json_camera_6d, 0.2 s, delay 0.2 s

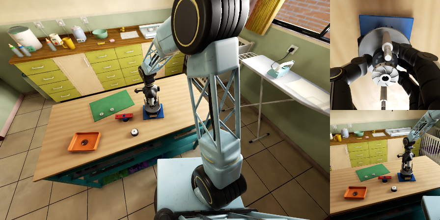R -100 -54 883, 0 61 79, -12 -79 60, 48, tips 0 -36 175, 30 12 179, 0 35 177, -30 19 177. Camera 784, 0 -61 -79
{"arm": {"position": [-0.100, -0.054, 0.883], "rotation": [-0.993, 0.097, -0.071, -0.121, -0.788, 0.604], "gripper": 0.048, "thumb": [0.000, -0.036, 0.175], "index": [0.030, 0.012, 0.179], "middle": [0.000, 0.035, 0.177], "ring": [-0.030, 0.019, 0.177]}}

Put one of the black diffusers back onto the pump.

{"arm": {"position": [-0.100, -0.048, 0.892], "rotation": [-0.993, 0.097, -0.072, -0.120, -0.789, 0.602], "gripper": 0.033, "thumb": [0.000, -0.025, 0.173], "index": [0.030, 0.005, 0.176], "middle": [0.000, 0.030, 0.176], "ring": [-0.030, 0.013, 0.175]}}
